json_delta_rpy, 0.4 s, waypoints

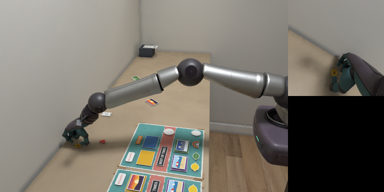R 842 114 792, 0 0 -100, 99 -11 0, 21, tips 16 22 107, 17 72 107, 6 44 74, -10 40 66, -21 39 60. Base. Camera 365 884 1439, 21 -87 -45, -97 -23 -2

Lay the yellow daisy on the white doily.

{"arm": {"position": {"x": -0.2, "y": 0.2, "z": -15.8}, "grip": 0.18, "thumb": {"thumb_x": 1.0, "thumb_y": 5.0, "thumb_z": 0.0}, "index": {"index_x": 1.0, "index_y": -5.0, "index_z": 1.0}, "middle": {"middle_x": 0.0, "middle_y": 0.0, "middle_z": 0.1}, "ring": {"ring_x": -0.1, "ring_y": 0.0, "ring_z": 0.1}, "little": {"little_x": 0.2, "little_y": 0.0, "little_z": 0.0}}, "base": {"forward": 0.0, "left": -0.1, "turn_left": 0.0}}
